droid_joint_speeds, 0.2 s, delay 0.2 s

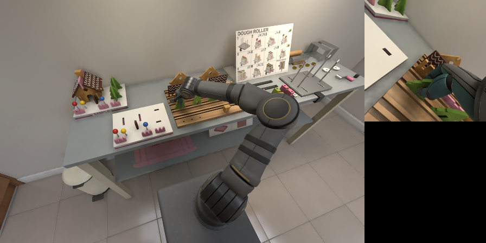R joints 67 52 81 109 -83 43 49, 546 -25 917, 0 0 -100, 100 0 0, 4, tips 13 30 105, 18 46 105, 3 46 105. Torso joints 506. Base. Head -18 52. Camera 11 135 1472, 59 -19 -79, -31 -95 0

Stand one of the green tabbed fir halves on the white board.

[0.04, -0.04, 0.11, -0.04, 0.13, 0.08, -0.10, 1.00, 0.000, -0.005, 0.002, 0.003, -0.003, -0.005, 0.000, -0.006, -0.004, 0.000, 0.000, 0.000, 0.00, 0.00, 0.00]
